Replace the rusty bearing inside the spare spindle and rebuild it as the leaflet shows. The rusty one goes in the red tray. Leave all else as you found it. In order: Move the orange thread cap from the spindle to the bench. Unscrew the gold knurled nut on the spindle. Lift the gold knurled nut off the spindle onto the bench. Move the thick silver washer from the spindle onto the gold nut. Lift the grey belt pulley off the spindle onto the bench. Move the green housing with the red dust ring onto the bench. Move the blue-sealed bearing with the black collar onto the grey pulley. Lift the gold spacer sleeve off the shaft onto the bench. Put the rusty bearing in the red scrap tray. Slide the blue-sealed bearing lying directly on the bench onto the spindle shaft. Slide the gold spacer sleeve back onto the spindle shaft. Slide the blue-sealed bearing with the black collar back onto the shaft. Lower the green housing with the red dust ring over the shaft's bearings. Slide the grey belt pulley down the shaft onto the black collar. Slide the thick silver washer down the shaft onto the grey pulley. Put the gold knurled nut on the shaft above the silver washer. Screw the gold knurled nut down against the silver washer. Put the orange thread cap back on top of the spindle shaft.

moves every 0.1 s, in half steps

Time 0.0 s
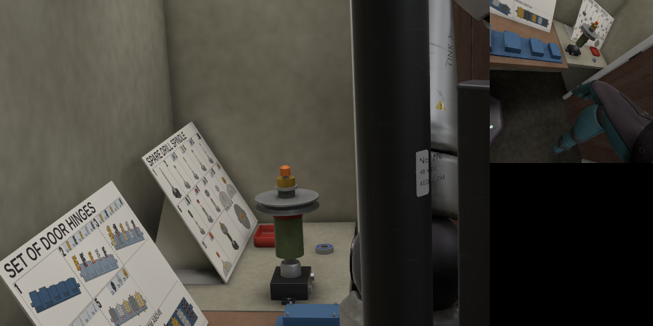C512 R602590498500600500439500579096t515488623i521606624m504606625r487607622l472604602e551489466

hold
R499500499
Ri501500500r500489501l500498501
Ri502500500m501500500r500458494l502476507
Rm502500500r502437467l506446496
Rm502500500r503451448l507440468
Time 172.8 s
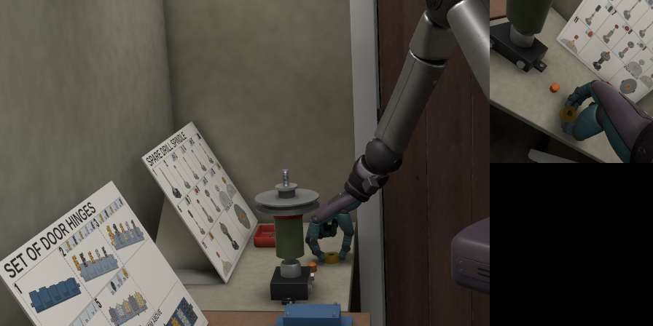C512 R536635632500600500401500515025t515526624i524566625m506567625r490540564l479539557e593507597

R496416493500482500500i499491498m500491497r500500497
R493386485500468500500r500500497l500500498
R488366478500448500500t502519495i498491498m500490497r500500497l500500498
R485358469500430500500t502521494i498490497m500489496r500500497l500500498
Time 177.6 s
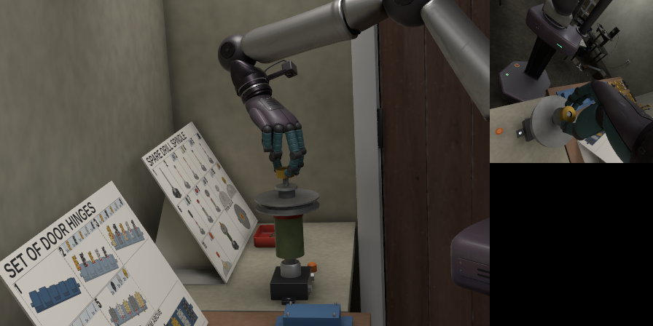C512 R513579595500600500555500417027t515524625i524566626m507567626r490543556l478542551e571505579

R504518498500528500500
R504504498501564501500i500499500m500499500
R504500498501602501500
R503500500500628500500
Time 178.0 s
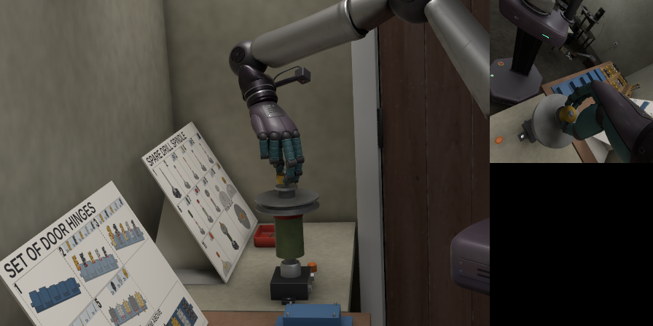C512 R513582595500600500528500404028t515524625i525567626m507568626r490543556l478542551e575503579

R500498500500640500500e570440464
R500498500499644501500m499498499
R500498500500644503500t501503499i499498500
R501498501500644503500
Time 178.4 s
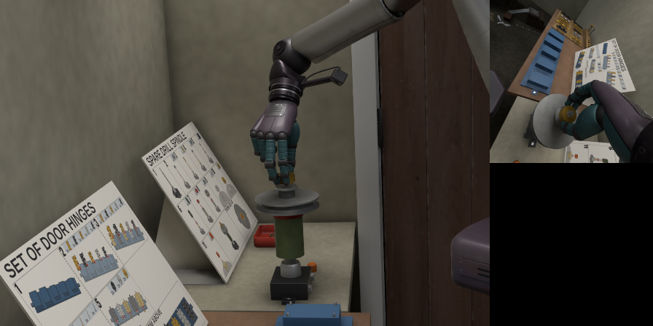C512 R513582595500600500450500413028t514524625i524567626m506567625r490543556l478542551e587493572

R503498500501644501500t502504499
R503498500500644500500
R503498500501640501500t503504499i500498499m501500500
R503498500501622501500t503505499
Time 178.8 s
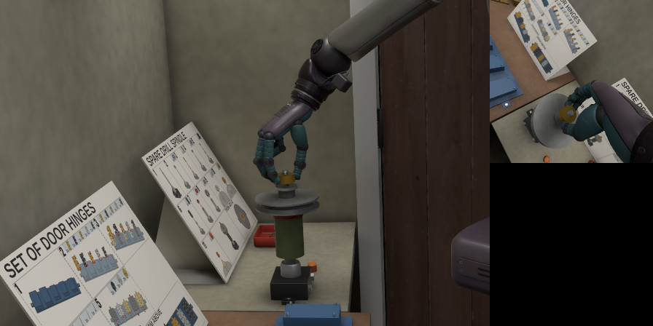C512 R513582595501600499403501477027t514524624i524566626m506566625r490543556l478542551e597484558

R504498498501602501500
R501498499501586501500t502506499i499494499m500497499r500497510l501497508
R501498499501578501500t502513498i498491498m499493498r500498507l501498506
R501498499503574500500t502520494i498487496m499490496r500500502l500499502
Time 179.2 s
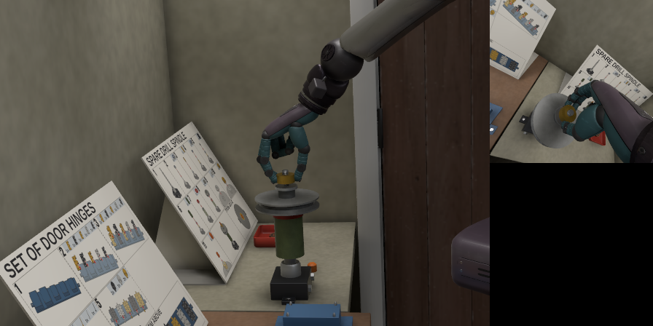C512 R513582595501600499405501532025t514525624i524566626m506565625r490540563l479539557e601482548

R501498499503570500500t502520495m499492497r500500497l500500498
R501498499503568500500t503515496i498491497m500494498r500500497l501501498
R500498500503572500500t503512497i498493498m500496498r500501497l501501498e464508430
R501498501501580499500t504509498i499494499m500497499r500501497l500501498
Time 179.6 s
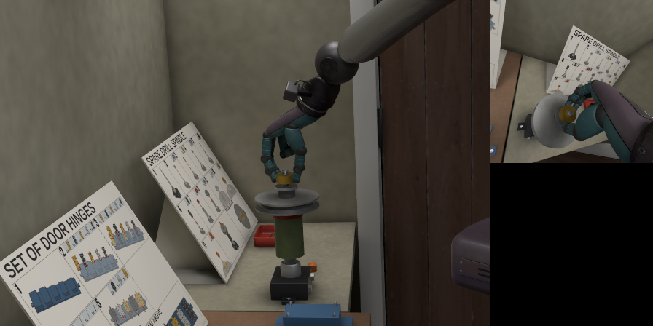C512 R513582595500600499425501566024t513526624i524566625m506565625r490541559l479540554e598482539

R501498501503588500500l500500498
R501496501504598498500t503510498r500501498l500501498
R501496501504614498500t503510498m500498499e404550400
R501496501503628497500t503508499l500501499
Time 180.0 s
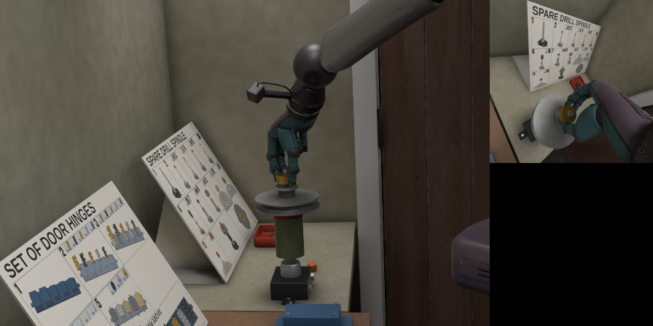C512 R513582595499600499470501595025t514524624i524565626m506565625r490542557l478542552e587487525

R501496501503638497500t503508499i499496499m500499500
R501496501503642497500t503508499
R503498500503644497500t503507499i499498499m500501500l500499501
R503498500501644499500t503506499m500501500r500500501
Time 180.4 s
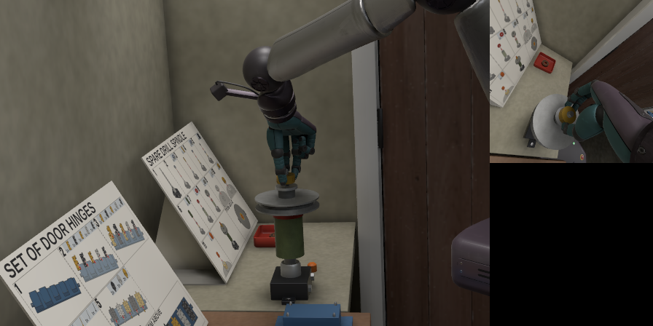C512 R514582595499600500547500588026t513523625i524564626m506565625r490543557l478542551e567500515

R503498500500644497500t504505499r500499502l501499502
R503498500499630499500t504507499m500499500r500499503l501499502
R501498501497590497500t505511498i500497499m500497499
Rt505515497i500495499m500496499r499501499l500501499
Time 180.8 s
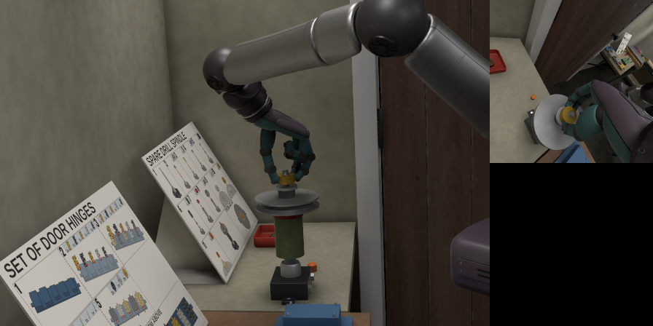C512 R514582595499600501594500534027t513523624i523565625m506565625r490542559l479540554e551513522

R503498500m500495499
Rt505513497r500501497l500501498
Rt505511498m500496499
Rt504509498i499497499m500498499
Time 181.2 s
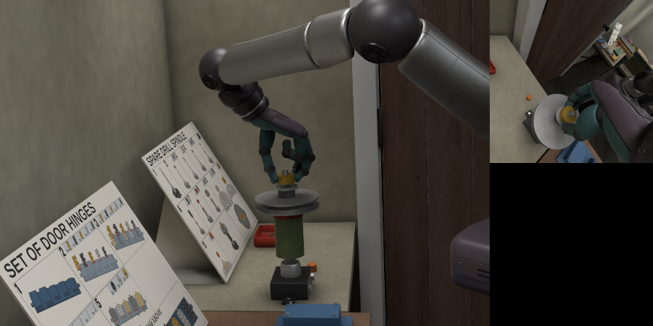C512 R514582595500600500596500527026t513524624i524565625m506565625r490543557l478542552e549514524

R501498501500492500500t502504500i500498500m500499500r499500500
R503498500500482500500t500499500i500501500m500501500r500500501l500500501
R503498500500448500500t500498500i500503500m500502500r500500501
R501498499500408500500t500496500i500505500m500504500
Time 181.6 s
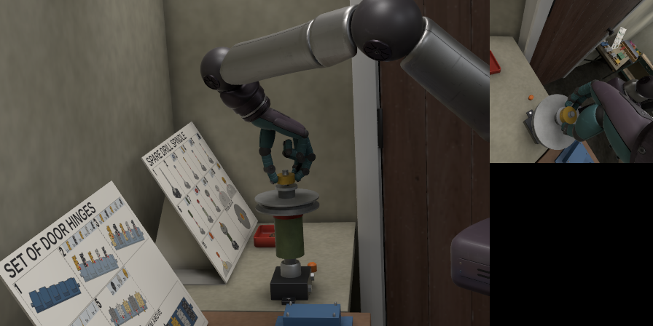C512 R514582595500600500593500536029t513522625i524566626m506567625r490543557l478541552e551513522

R503496497500376500500t501496500i500507500m500507500r500499502l500500502
R503496494501362499500t501498500r500498504
R503498494501356499500t502501500r500500504l501498503
R501500496501354499500r500500504l501499503
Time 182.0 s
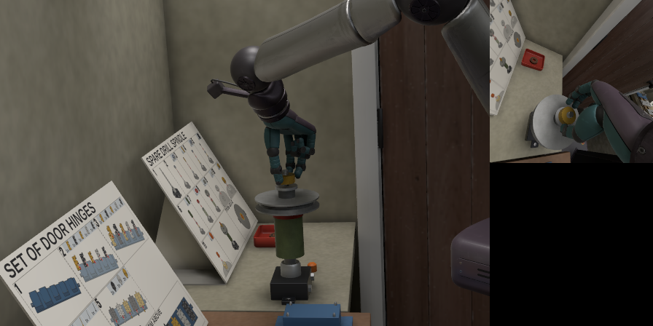C512 R513582595500600500546500589039t514519625i524573626m506573625r490541561l478541555e567500515

R501500496501354499500
R501500496500354500500r500500502l500500502
R503500494500368500500r500500502l500500502
R503498497501388501500
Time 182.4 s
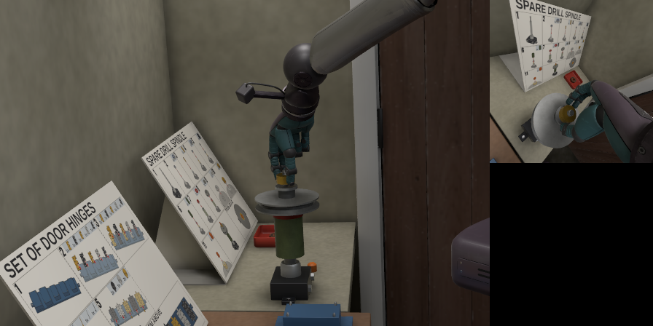C512 R513582595501600499467501594038t515520625i524573626m506574625r490541564l478540558e588486525

R503496497501406501500r500499501l500500501
R501496499501416501500r500499501l500499501
R503496500501422501500
R503496503500428503500
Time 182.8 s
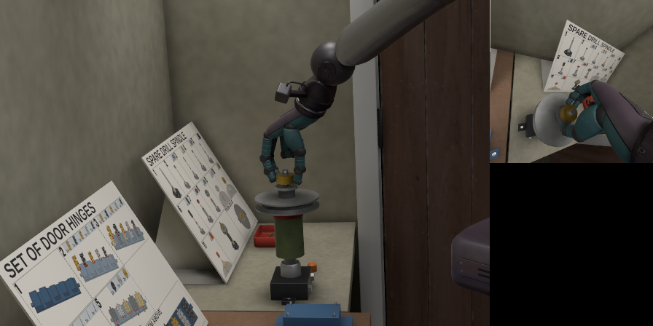C512 R513582594501600500425501566038t515520625i524573626m506574625r490540566l478539559e598482538

R503494503500430503500
R501494501500430503500l501500500
R501496499500424503500
R501496499499418501500
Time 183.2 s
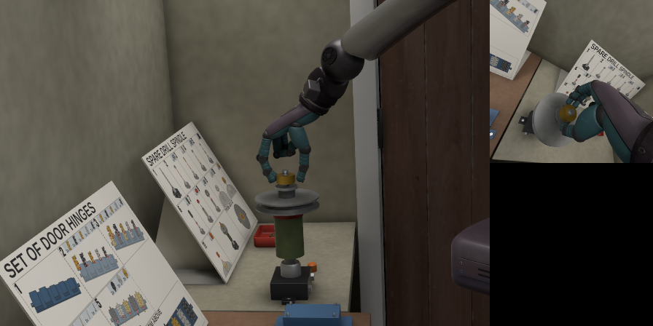C512 R514582595501600500405501532038t515520625i524573626m506574625r490540566l479539559e602482547

R500496500499412501500
R500496500499398501500
R500498500497380503500e456526577
R501498499497366503500
